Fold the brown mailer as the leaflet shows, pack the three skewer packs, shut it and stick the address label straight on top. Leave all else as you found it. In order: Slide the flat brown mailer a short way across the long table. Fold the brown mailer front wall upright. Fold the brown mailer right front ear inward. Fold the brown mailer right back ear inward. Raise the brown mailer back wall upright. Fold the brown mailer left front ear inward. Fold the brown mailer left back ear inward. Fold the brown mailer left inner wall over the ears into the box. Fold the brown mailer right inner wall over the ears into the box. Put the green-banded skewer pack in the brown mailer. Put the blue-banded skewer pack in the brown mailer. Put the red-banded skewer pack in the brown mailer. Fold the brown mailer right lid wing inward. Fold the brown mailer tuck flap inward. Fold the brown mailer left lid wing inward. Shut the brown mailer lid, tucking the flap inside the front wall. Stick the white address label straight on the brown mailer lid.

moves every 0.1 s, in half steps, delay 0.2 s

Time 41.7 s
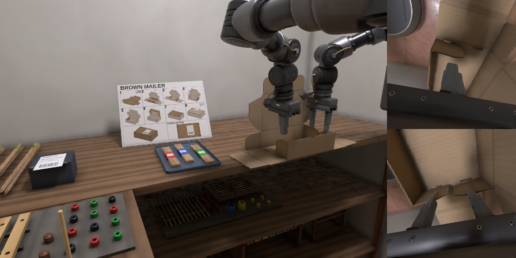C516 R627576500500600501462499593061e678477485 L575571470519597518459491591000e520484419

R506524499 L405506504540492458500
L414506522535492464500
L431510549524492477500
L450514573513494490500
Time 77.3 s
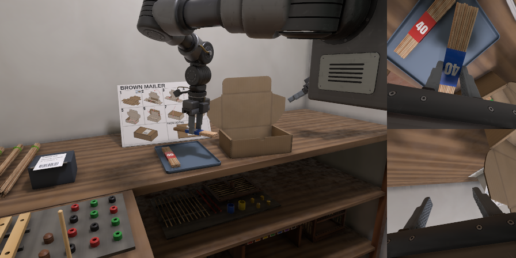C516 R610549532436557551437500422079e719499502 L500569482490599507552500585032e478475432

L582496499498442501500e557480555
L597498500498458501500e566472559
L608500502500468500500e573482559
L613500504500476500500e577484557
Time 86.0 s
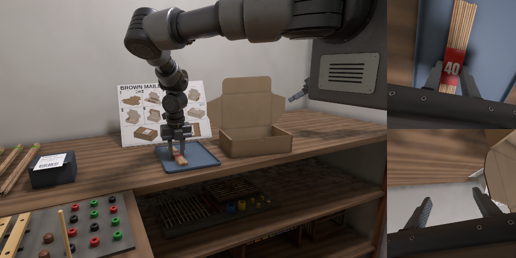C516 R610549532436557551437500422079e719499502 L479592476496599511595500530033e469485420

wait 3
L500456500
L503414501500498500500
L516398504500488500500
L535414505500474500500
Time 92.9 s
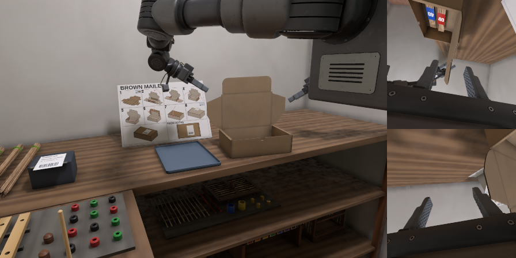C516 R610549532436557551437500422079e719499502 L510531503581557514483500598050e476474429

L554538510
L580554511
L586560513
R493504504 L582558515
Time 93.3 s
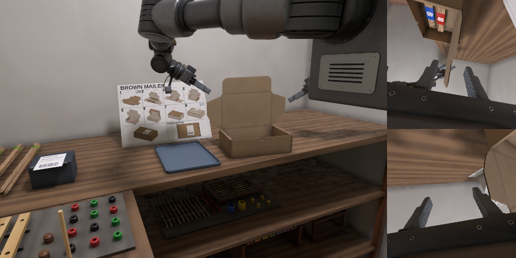C516 R610549532436557551437500422079e719499502 L515534504581558514483500598050e476477430

R481510511 L580558514
R469516518500498500500 L564546511500500500460
R465518520 L534524506500500500460
R465518520500498500500 L508506502500498500460
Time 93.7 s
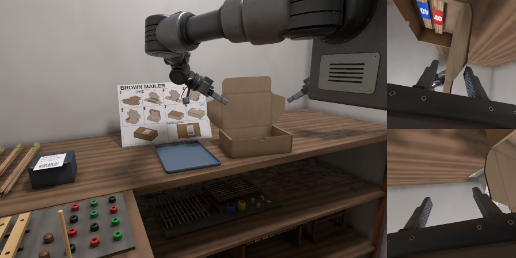C516 R608550534436557551437500422079e716500504 L533548507581558514483500599050e480489433

R467518519 L499498498500498500466e495496499
R474512515 L499498498e496492498
R486506508
hold
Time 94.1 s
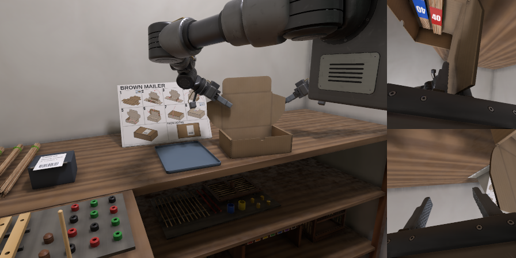C516 R601554538436558550438500421079e710503506 L535549508580558515482500598003e479490433

hold
hold
hold
hold
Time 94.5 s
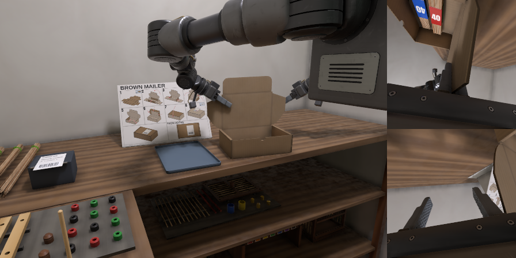C516 R600554538436557551438500421079e709504507 L536549508580558515482500598003e479489433

hold
hold
R504498500
hold
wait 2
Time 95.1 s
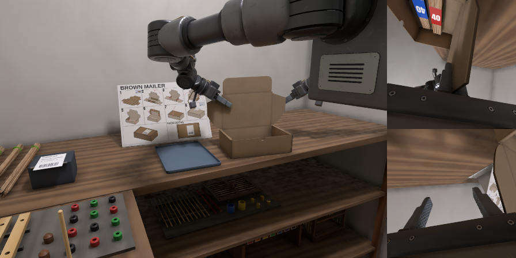C516 R600554539436558551438500421079e710503506 L536549508580558515482500598003e479489433

R509500476
R517500453
R515500438
R503500438500498500500
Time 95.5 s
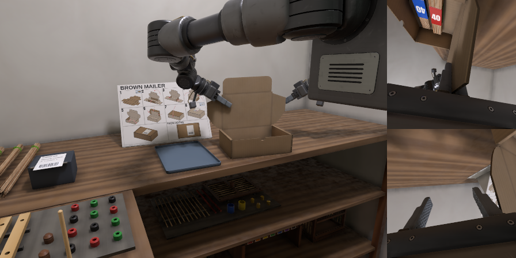C516 R602554534436558551438500421079e712504505 L536549508580558514482500598003e479489433

R488500443501494502500e497510499
R474500443502488503500e490518499
R462498446505476509500e500526493
R454496453508462514500
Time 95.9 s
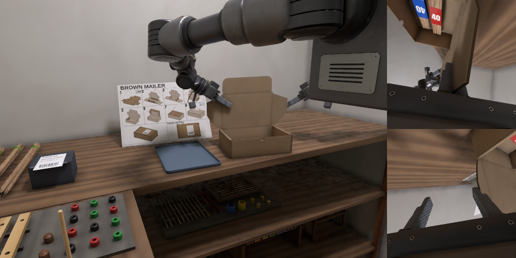C516 R601554523433557548441500419079e712506504 L535549508580558514483500598003e479489433

R446496467508454518500
R439496482509450520500
R434496494508456521500
R442496503507464519500
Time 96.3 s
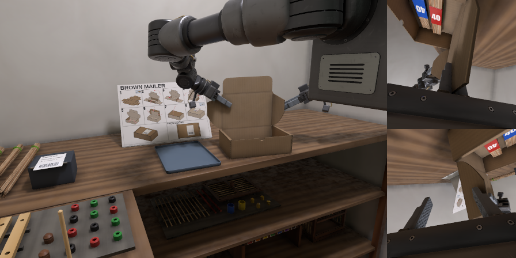C516 R593554516419548533462500407079e713510502 L536549508581558514483500599003e480489434

R495490512503480512500
R550480519500492507500
R563452533493502508500e557456483
R540424541488506511500
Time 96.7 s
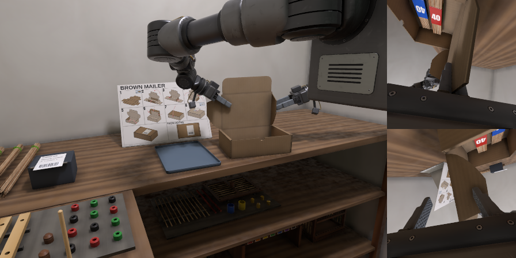C516 R588552518409538516483500401079e714512502 L535549508580558514482501598003e479489433

R504404551485508513500
R477400552481510515500
R453408546481510515500
R434422538481508515500
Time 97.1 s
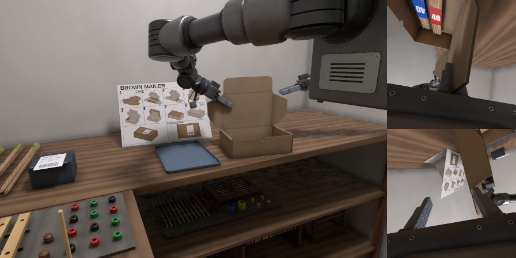C516 R593537526407532516480490403079e719505501 L536549508580558514482500598003e479489433

R421440527485508513500e431494537
R416462514487506510500
R422486497492504507500
R433504481
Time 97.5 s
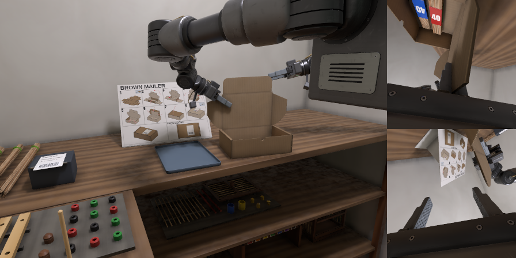C516 R577522533405524518475475406079e705502509 L536549508580558515482500598003e479489433

R463508464
R491504452
R509506448497500502500
R513516446492500502500
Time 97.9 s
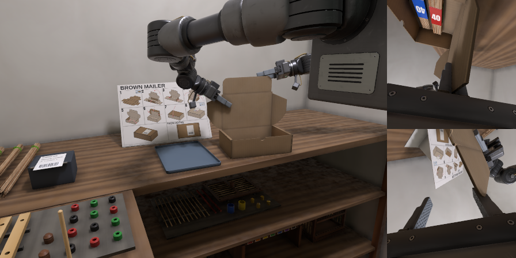C516 R568523528405523519475474407079e698505511 L535549508580558514482500598003e479489433

R515526450489500502500e517514490
R515534454488498503500
R520544463487498505500
R522550471486498508500
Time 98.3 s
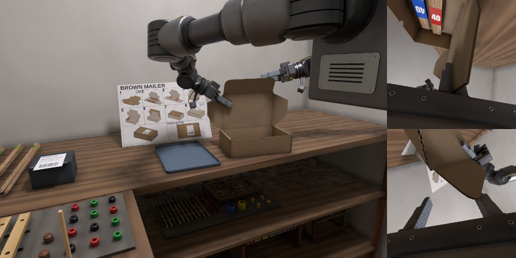C516 R571526517404522518475466409080e701509509 L536549508580558515483499599003e479489433

R521552476485498513500
R517550477481498520500
R514552480482498522500
R510550485485498522500
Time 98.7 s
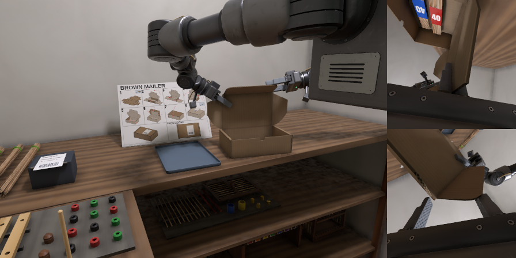C516 R574535512402515515480454414080e705518503 L536549508580558514483499599003e479489433

R495544491489496518500
R477534500492492514500
R463524500496486509500
R455520498499480505492 L500500500499500498500
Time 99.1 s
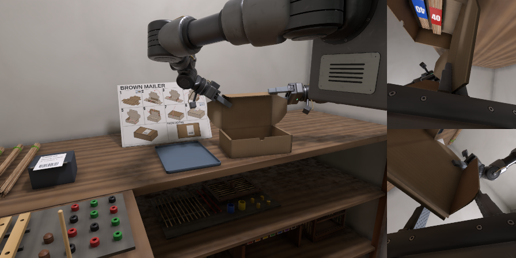C516 R573542510401503512489444418080e704528498 L536549508580558515482500598003e479489433

R451512491499472503500
R453508486500466500500
R467504487500476500500
R485504495
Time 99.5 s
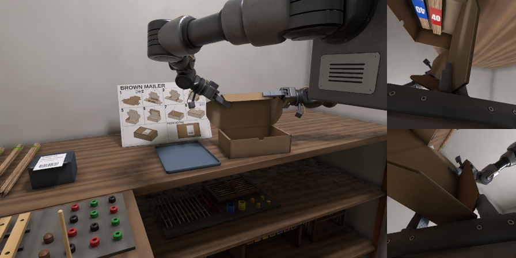C516 R566544509400499497503442418072e698529500 L535549508580558514482500598003e479489433

R497504499501498497500e495492507
Re497490506
hold
L505498501
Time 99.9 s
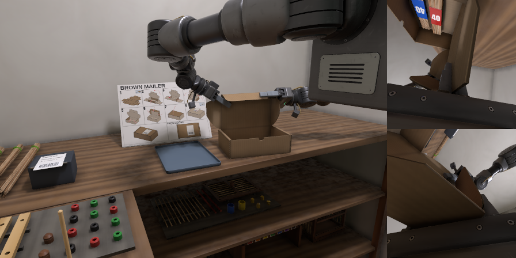C516 R563544508401500489509442419072e693527503 L535549508580558515482500598003e479489433

hold
L504498500
hold
hold
L504498500499500498513
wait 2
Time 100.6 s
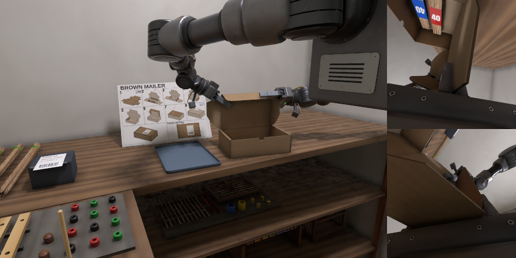C516 R563544508401500489509442419072e693527503 L535549508580558514483500598003e480489433

hold
L482506497500500500500
L448514491
L420518486
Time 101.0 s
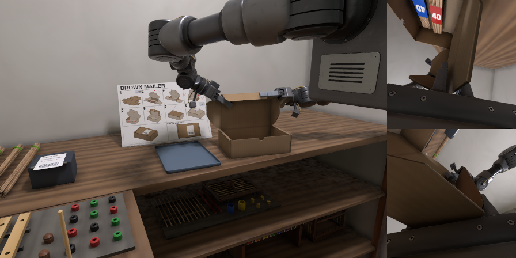C516 R563544508401500489509442419072e693527503 L536549508581557514483500598016e480489433

L413520486
L429516488500500500484
L464508493
L490502499
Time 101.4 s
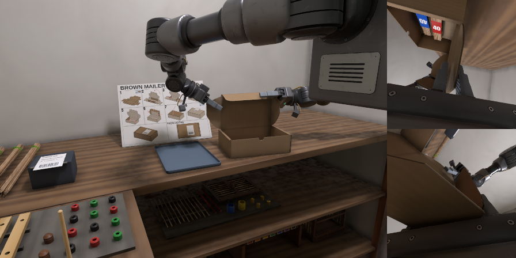C516 R563544508401500489509442419072e693527503 L521553505581557514483500598016e478488432

hold
hold
hold
L504502495498486501500
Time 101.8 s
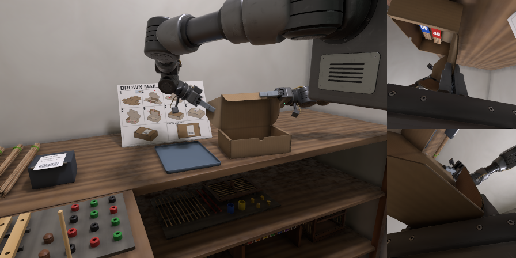C516 R563544508401500489509442419072e693527503 L518553505581557514483500598002e478488432

L507504489498462501500
L510504481498444501500
L510502478499436498500e438558377
L512502481499434498500e456548392
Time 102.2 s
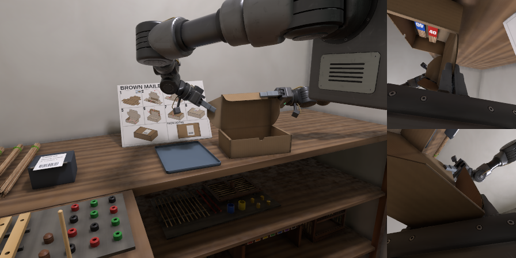C516 R563544508401500489509442419072e693527503 L519553504577558527467499594002e473491424

L516502484498436497500e471538410
L516502484498436497500e482528432
L519502485498436497500
L526502481499452498523
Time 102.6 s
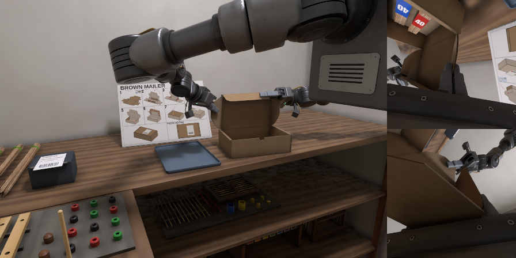C516 R563544508401500489509442419072e693527503 L520553500557558559429499570002e463501402

L540502473499484498500
L553502472498520497534
L559500475499548498500
R500504493508502502500 L549502476499558498500
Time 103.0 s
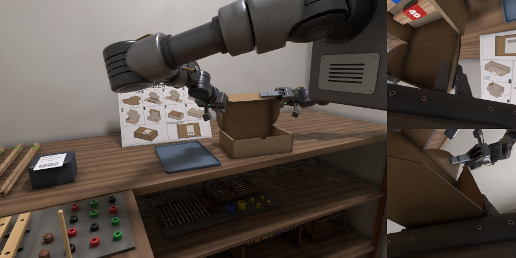C516 R563544508401500489509442419072e693527503 L526553496541557571414499550020e462505395

R503508477523502503500 L530508471499552498500
R505512465535500505500 L513514467499544498500
R505514460541500507500 L506518466500538500500
R504518459541500507497 L504520470500538500500
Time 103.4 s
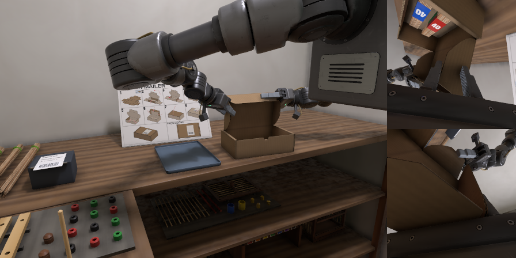C516 R564545506401499489510451414072e693528503 L533555491562557554435500576037e462504398

R504520459541500507500 L503524473500538500500
R504526459541500507500 L501528474500536500500
R505530460541500507500e499514491 L499530475500534500500
R503526468533500504500 L501524481499526498500
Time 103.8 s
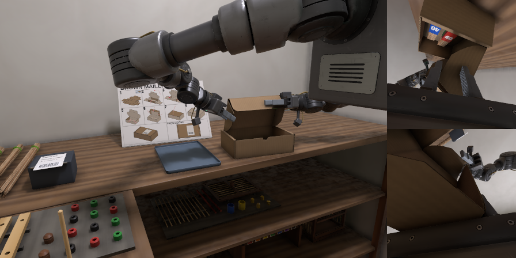C516 R566548497401496489512480403069e695531500 L533560484574558535458500591036e463503401

R499518482
L502504499500506500500
L502500499
hold
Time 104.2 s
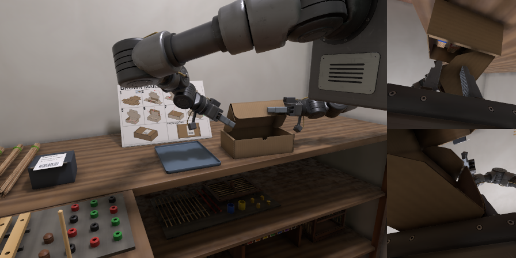C516 R566551493401495488512495401070e695532499 L532563482578557526468500595036e464503404

R499506498502500499500 L495498499
R506516490511500498500 L458488494
R512526481522502499496 L417478488501498502500e481466472
R512534477530502499500 L396466479506494510500e473452449
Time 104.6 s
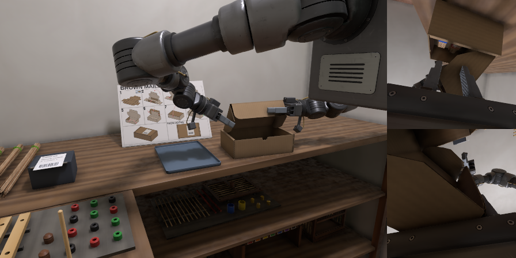C516 R566551492401496488513498401070e695532499 L530562481578558525469500595036e464502403

R509536476531502498490 L395466470511488519500e471454426
R508538477532502495500 L399476461516482528500e472464408
R506538478531502494492 L397492453517478534500e477470396
R506538478528502493500 L396502444517478534500e482474393
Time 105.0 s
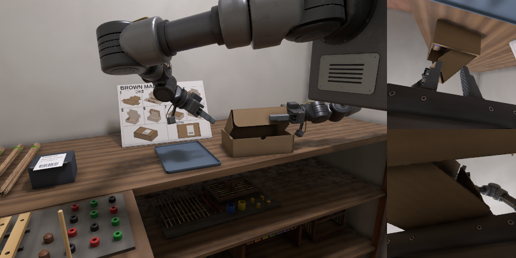C516 R568558488401500488512518402061e696534498 L509556475568564535462490592036e458494389

R507538475522502490500 L397504442516480532490
R506528483504502484500 L397504442517480529500
R505520488484500477495 L396504440517480529500
R506512494472498472500 L395504438515480530500
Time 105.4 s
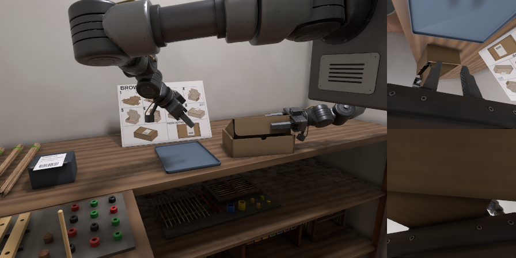C516 R569564484401507490512532406055e696535497 L488557464547572552454470583028e456489367

R505512493470496469509 L396502440515480530500
R505516488471498466500 L396504440515480530500
R506522483475498464518 L396502440518480531500
R505524481476498463500e477460532 L395502438518478531500
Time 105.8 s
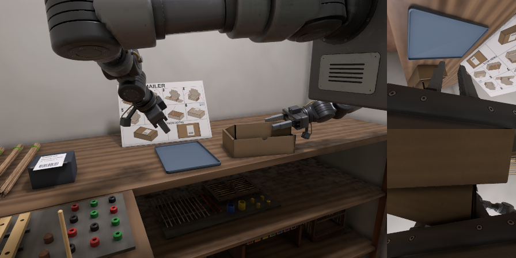C516 R569565482403522487516512402060e696530501 L467557452523573564452451573026e458486348

R504522484479498464504 L395502438517478529500
R502522487479498464500 L396500440515480530500
R502524492481498467500 L395500438515480530500
R501516497487498477500 L395498438516480532500
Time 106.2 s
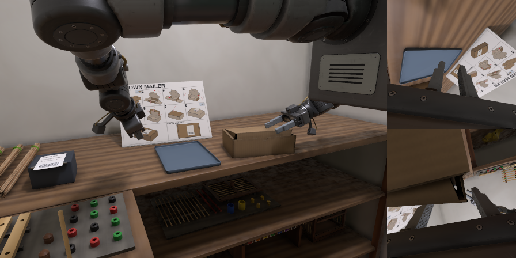C516 R570569479411543481518494402075e691523506 L446558439498567574454434559026e463482334

R502508499 L397500437518480531500
Re497496502 L398498436517480529500e513498474
L398498436517480529500
L397494437518478531500
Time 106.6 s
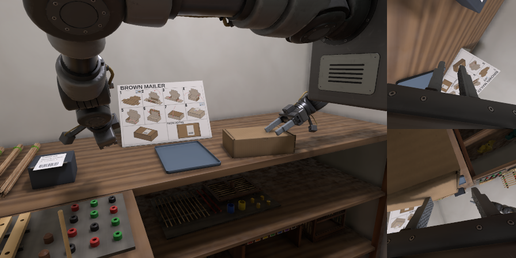C516 R570571478416550478517487402075e688519508 L426557426475556579463419545026e466480327

R498502501498500501500 L399498438515480530500
L406498441514480529500
R500502500 L421496451514484524500
L442496464510488517500
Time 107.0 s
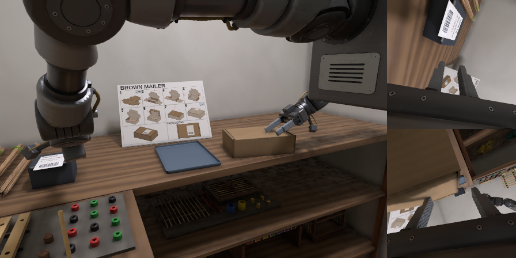C516 R570571479416549478517486402075e688519508 L408557415456542580474409533026e466481327

L465498479507492512500
L483498491
hold
L500500500
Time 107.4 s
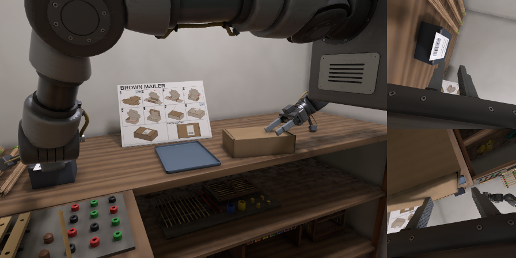C516 R570571479416549478517486402075e688520508 L397556408447531579482405526026e464484331

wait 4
L501500502
hold
hold
R513462506502498499500 L493528511507500505500
R526430513505492497500 L484558521513500511500
R525436516521474488500 L480574530517500513500
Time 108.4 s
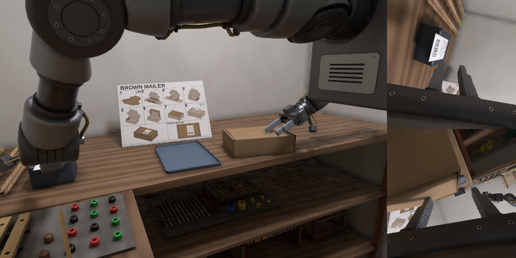C516 R570571479416549478517486402075e688520508 L397556408446531578483405525026e464485331

R518470511536454479500e460402539 L479574528519500512500e500622588
R517490509547444473500e434400538 L481558532515500510500
R518496511548440472460e426400531 L479540531
R521496513548440472460e421402523 L474518536504498502500
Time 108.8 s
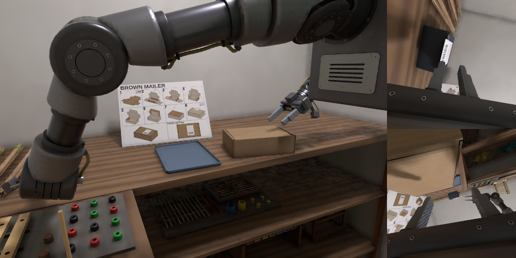C516 R575561481424559473532497405075e687505514 L394568413445519581490402516026e461503348

R524496518548440472460e416402514 L476508535
R526496522548440472460 L484504525
R525498523548440472466 L493502508500500500474
R522496522548440472500
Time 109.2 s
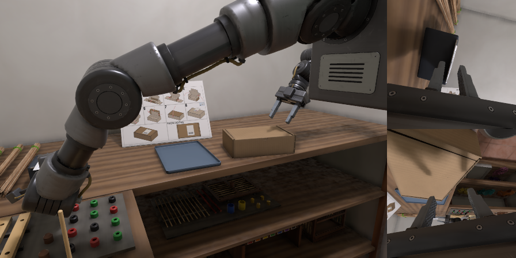C516 R580561484453583471572517432047e668482519 L389574421444514582492401512026e463516358

R522496522545446474500
R513496515531464482500
R507498508 L501498502
L501500502
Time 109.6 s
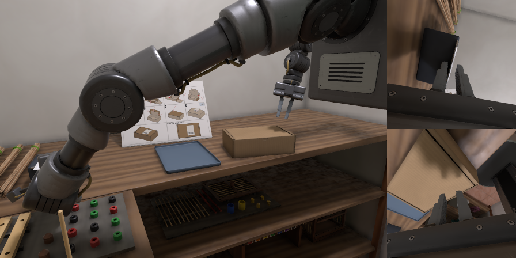C516 R584560489477596486594518471020e653469516 L388574421444514582492401512003e463516358

hold
hold
hold
hold
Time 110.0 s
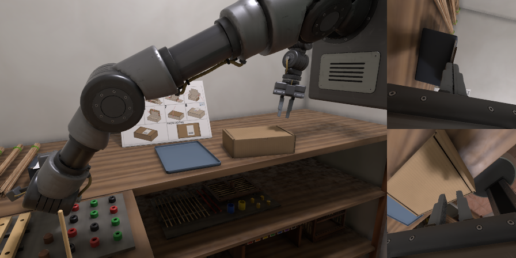C516 R585560489479597489595517474020e652468516 L388574421444513582494401512000e463516358

L502504503
L501504502
hold
L502504503
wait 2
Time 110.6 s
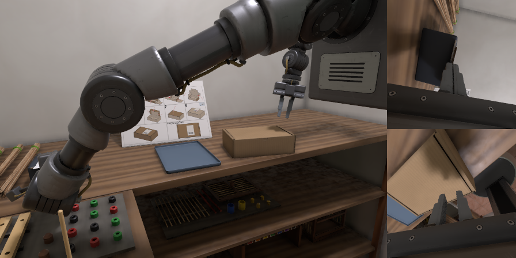C516 R585560489479597488595517474020e652468516 L388574421444513582494401511000e463516358

R498502501
hold
hold
hold
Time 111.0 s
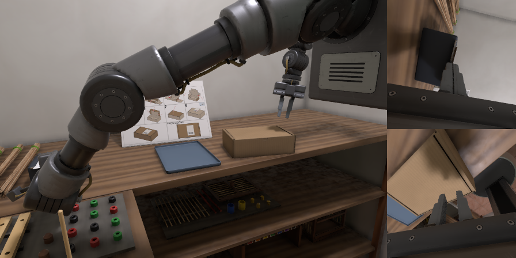C516 R585560489479597488595517474020e652468516 L388574421443513581493401511000e463516358

R509498511519478489500 L505490493
R517494522536454479500 L510474481
R518490527548442475500e412438463 L512462468
R519490526546444476500 L510456464
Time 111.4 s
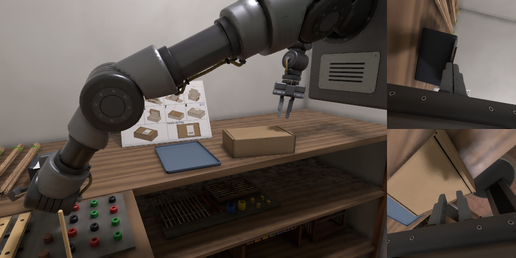C516 R586560491485599494598514484020e646464514 L389573421444514582493401512000e462512356

R513492518531464482500 L513456470
L516456475
L535450484
R502500503500500500500 L557444495
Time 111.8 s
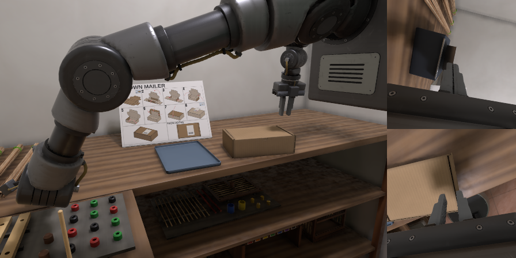C516 R588558495497599517598500517020e635457509 L391565414444514582492401512000e461502347

R502500499 L581454525500502500500
L594474554500504500500
L597490576500506500500
L594496582
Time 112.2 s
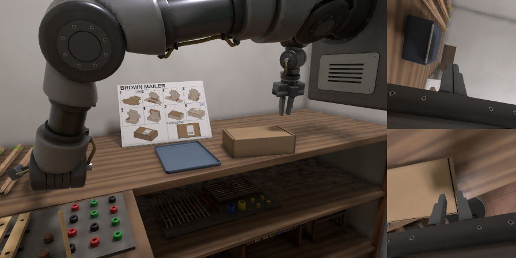C516 R589558495497598517598500518020e635457509 L403555416444514582492401512000e462491338

L595496584500504500500
L595496581
L597494580502504499500
L596496578502504499500e491532549
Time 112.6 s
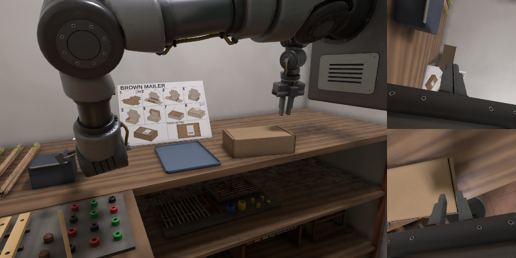C516 R588558495497599517598500518020e635457509 L419554430446515583492401512000e461492340

L594496579500504500500e491534561
L594496579501504502500
L599496575501504502500
L604500567500504500500
